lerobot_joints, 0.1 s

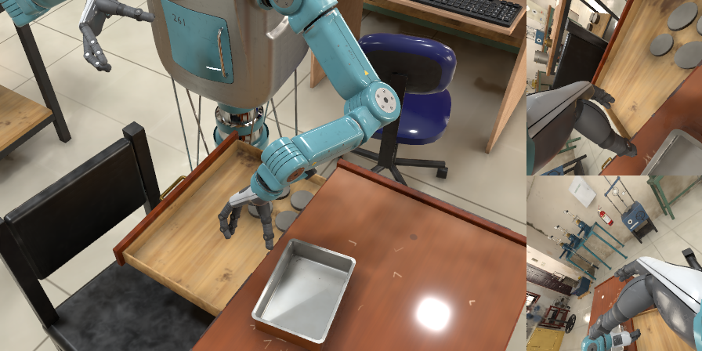R joints 89 16 -60 124 -142 74 -27, 455 118 539, 12 98 -14, 93 -16 -33, 96, tips 15 -12 123, 21 106 124, 4 106 125. L joints 19 51 -6 103 71 -81 -83, 465 370 148, 35 24 -91, -1 97 25, 89, tips 15 4 125, 21 -102 125, 4 -98 126. Torso joints 266. Camera 1043 832 1110, -56 -40 -72, -56 83 -3
{"right_j1.pos": 88.5, "right_j2.pos": 16.2, "right_j3.pos": -59.9, "right_j4.pos": 123.8, "right_j5.pos": -142.1, "right_j6.pos": 74.2, "right_j7.pos": -26.7, "right_grip.pos": 100, "right_thumb_x.pos": 15.0, "right_thumb_y.pos": -12.0, "right_thumb_z.pos": 123.1, "right_index_x.pos": 21.2, "right_index_y.pos": 105.6, "right_index_z.pos": 124.3, "right_middle_x.pos": 4.0, "right_middle_y.pos": 106.3, "right_middle_z.pos": 125.3, "left_j1.pos": 19.2, "left_j2.pos": 50.8, "left_j3.pos": -6.3, "left_j4.pos": 103.5, "left_j5.pos": 71.3, "left_j6.pos": -80.8, "left_j7.pos": -83.3, "left_grip.pos": 92, "left_thumb_x.pos": 14.8, "left_thumb_y.pos": 3.8, "left_thumb_z.pos": 124.6, "left_index_x.pos": 20.8, "left_index_y.pos": -102.2, "left_index_z.pos": 125.3, "left_middle_x.pos": 4.2, "left_middle_y.pos": -97.8, "left_middle_z.pos": 125.8, "t1.pos": 266.2}

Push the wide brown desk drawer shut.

{"right_j1.pos": 88.5, "right_j2.pos": 16.2, "right_j3.pos": -60.0, "right_j4.pos": 123.8, "right_j5.pos": -142.2, "right_j6.pos": 74.1, "right_j7.pos": -26.7, "right_grip.pos": 100, "right_thumb_x.pos": 15.0, "right_thumb_y.pos": -12.0, "right_thumb_z.pos": 123.1, "right_index_x.pos": 21.2, "right_index_y.pos": 105.6, "right_index_z.pos": 124.3, "right_middle_x.pos": 4.0, "right_middle_y.pos": 106.3, "right_middle_z.pos": 125.3, "left_j1.pos": 17.3, "left_j2.pos": 47.8, "left_j3.pos": -11.1, "left_j4.pos": 114.3, "left_j5.pos": 63.4, "left_j6.pos": -81.9, "left_j7.pos": -71.3, "left_grip.pos": 100, "left_thumb_x.pos": 14.8, "left_thumb_y.pos": 12.2, "left_thumb_z.pos": 122.8, "left_index_x.pos": 20.8, "left_index_y.pos": -105.9, "left_index_z.pos": 124.8, "left_middle_x.pos": 4.3, "left_middle_y.pos": -106.0, "left_middle_z.pos": 124.7, "t1.pos": 266.5}
